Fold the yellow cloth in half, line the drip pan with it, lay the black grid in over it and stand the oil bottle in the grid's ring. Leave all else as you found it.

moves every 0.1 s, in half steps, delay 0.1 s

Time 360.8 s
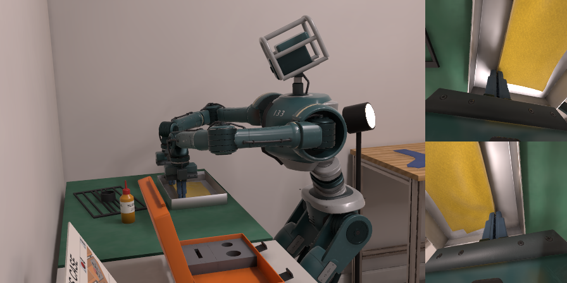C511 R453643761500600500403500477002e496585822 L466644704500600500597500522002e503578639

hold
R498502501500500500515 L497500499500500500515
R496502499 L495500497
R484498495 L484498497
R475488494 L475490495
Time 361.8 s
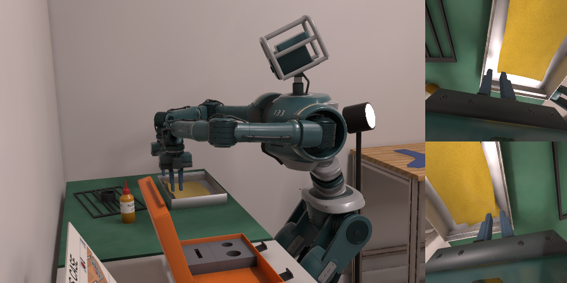C511 R449632760500600500403500477017e494581819 L462632703500600500598500522017e503573640

hold
R500498500
hold
R497500499500502500540 L499498498500498500540
R483500487496508501540 L491486490503496501540
R464500474492518502540 L481468479505494503540
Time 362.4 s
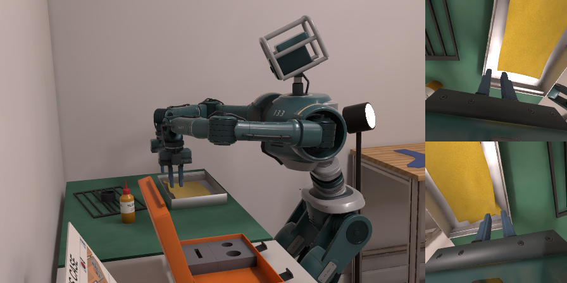C511 R448630759500600500402500478026e494580819 L461630703500600500597500523025e503571640

R444498457487528504540 L465448465508490504540
R428496446482536504540 L456434455510486505536
R419496438480542504500 L449428447513482506500
R414496436478546505500 L445428442515482506500
R411494434479546507500e468500439 L439436436515480506500
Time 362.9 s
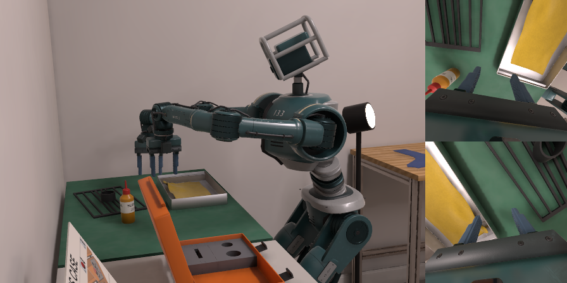C511 R431629747495599486400496508071e487581810 L451615693495599509594502534070e505567634

R409494435479546507500e468498433 L436446433515478508500
R409492435479546507500e471500430 L432460427516476510500
R410494437479546507500e474502426 L430474426518478509500
R413494440481544506500 L430486428518478509500e500502494
R424494447483538506500 L437494434515480508500
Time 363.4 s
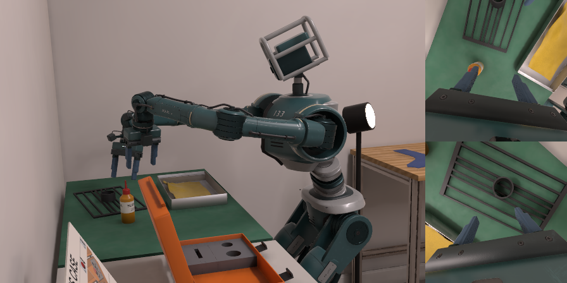C511 R408628730483595473412498548080e478582792 L434603675486597522585501552075e507565629

R443494460485530507500 L452500448511484507500
R460498473491520505500 L466504467506488504500
R479498486495510504500 L482502483503494503500
hold
hold
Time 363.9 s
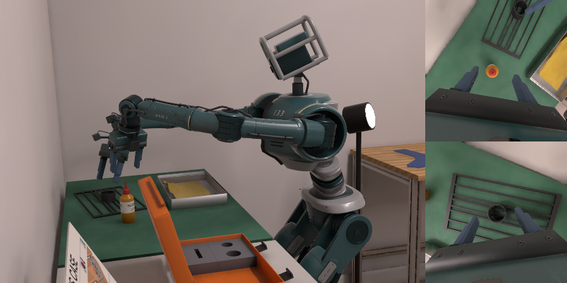C511 R397627722474591469423500564080e476582778 L424603665479594527579500561075e507566630

hold
R497516499
R498530494
R498542492
R498546494
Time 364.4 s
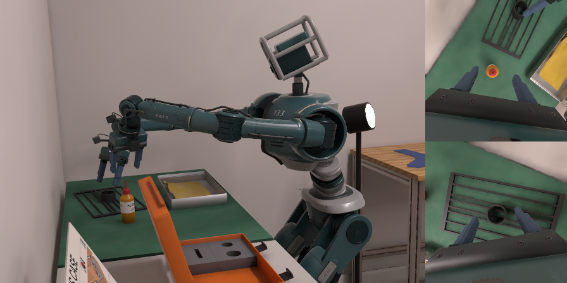C511 R397630722474591469423500564080e476583777 L424603665479594527579500561075e507566630

R499546496
R501542497
R499534498
R500528500
R500516500
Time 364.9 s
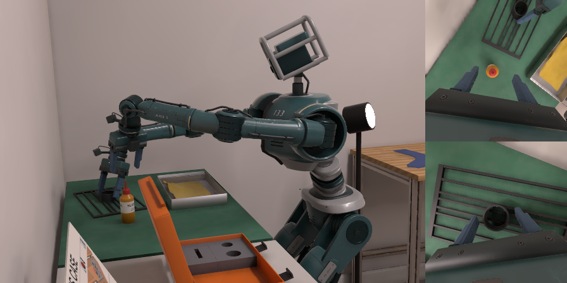C511 R396641721474591469423500564080e476589776 L424603665479594527579500561075e507566630

hold
hold
hold
R500500500500500500460
R500500500500500500460
R500500500500500500460
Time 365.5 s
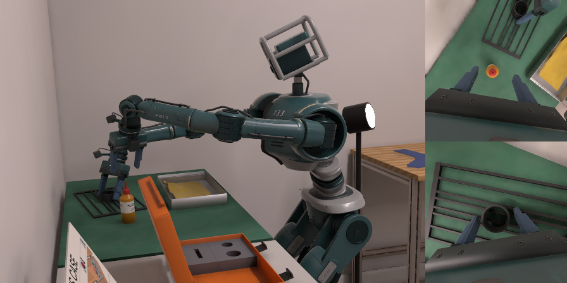C511 R396642721474591469423500564070e476590775 L424603665479594527579500561075e507566630

R500500500500500500460
R500500500500500500460
R500500500500500500490
R500488500500500500490
R500466500500500500490
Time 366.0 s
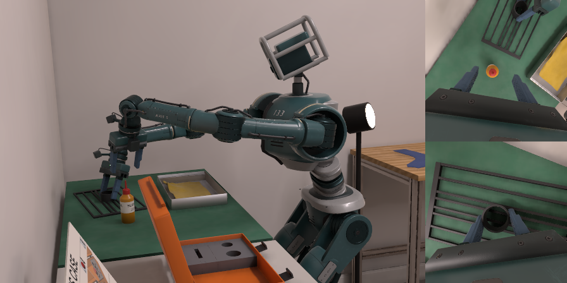C511 R396642721474591469423500564053e476590775 L424603665479594527579500561075e507566630

R503440501
R509418503
R528424508500502500500
R556448517500506500500e510472577
R582478526499508498500
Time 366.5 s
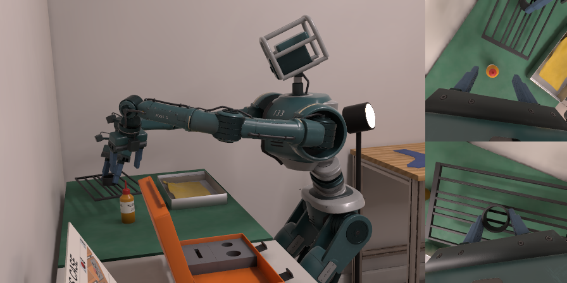C511 R400627722473591469424499565053e476583780 L424603665479594527579500561075e507566630

R599494533499510498500
R606500535499510498500
R610504536499510498500
R610504536499510498500
R612504535499510498500e545498574
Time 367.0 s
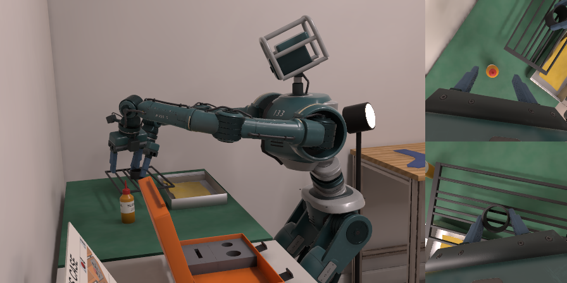C511 R426625731470591472431499572053e484582805 L424603665479594527579500561075e507566630

R610504536499510498500e548494569
R605504533499510498500e544492557
R597506532499508498500
R585508527499506498500
R571506523
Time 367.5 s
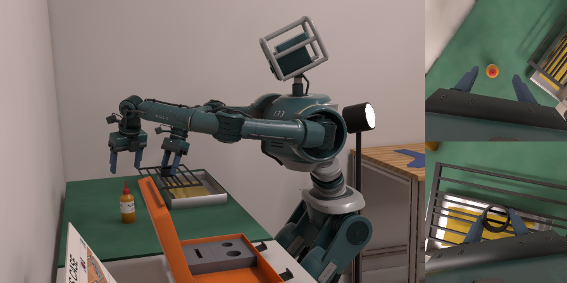C511 R453626739467591474437500578053e496581822 L424603665479594527579500561075e507567630

R554506518501502497500
R539504510
R521502506
hold
R500500500
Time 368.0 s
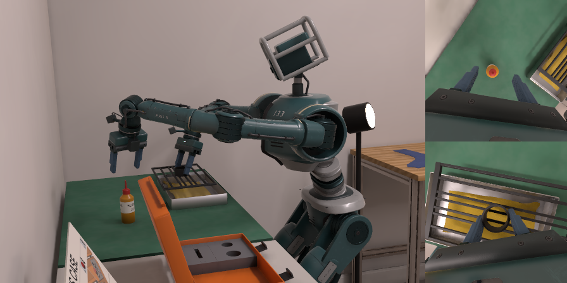C511 R463627742468591475438500579053e502582828 L424603665479594527579500561075e507566630

hold
R503500497
R511502488
R520504479
R528506470
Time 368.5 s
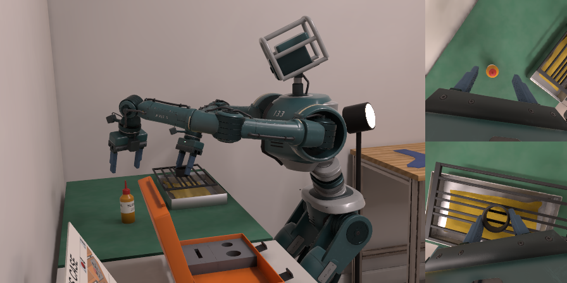C511 R465628741468591475438500579053e501582827 L424603665479594527579500561075e507566630

R530506469
R525504473
R517506482
R510514491
R503522497
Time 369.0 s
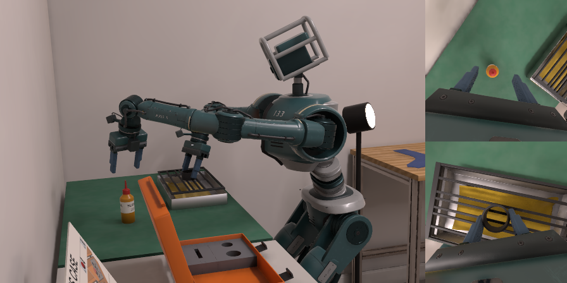C511 R471630734468591475438500579053e497583823 L424603665479594527579500561075e507566630

R500524500
R500524500
R500518500
R500512500
R502506499
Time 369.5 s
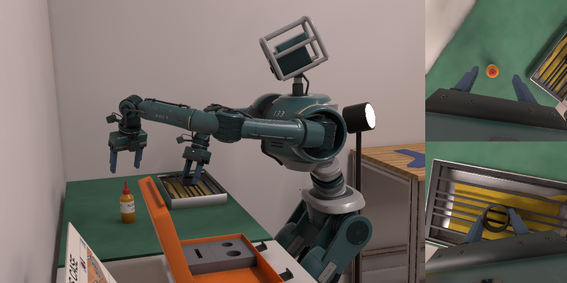C511 R470635734467591475438499579053e497586822 L424603665479594527579500561075e507566630

R503506501499500498500
hold
hold
R502506499499500498527
hold
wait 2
